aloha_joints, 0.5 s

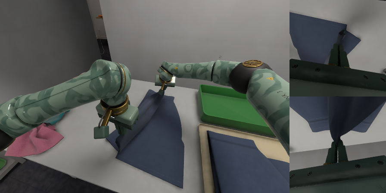R joints 102 31 -109 67 -132 70 -128, 716 -290 83, 45 -21 -87, 40 92 -1, 5. L joints 90 11 -73 108 134 -137 107, 415 -3 179, 0 0 -100, 62 78 0, 2. Torso joints 235. Base. Head -15 42. Camera 192 -22 526, 72 -19 -67, -26 -97 0
[1.573, 0.193, -1.274, 1.887, 2.343, -2.396, 1.874, 0.02, 1.780, 0.541, -1.911, 1.167, -2.298, 1.213, -2.236, 0.04, 0.235, 0.000, 0.000, 0.000, -0.264, 0.732]

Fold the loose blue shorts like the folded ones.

[1.560, 0.051, -1.349, 1.859, 2.308, -2.350, 1.970, 0.02, 1.771, 0.532, -1.913, 1.146, -2.302, 1.223, -2.210, 0.02, 0.236, 0.000, 0.000, 0.000, -0.264, 0.732]
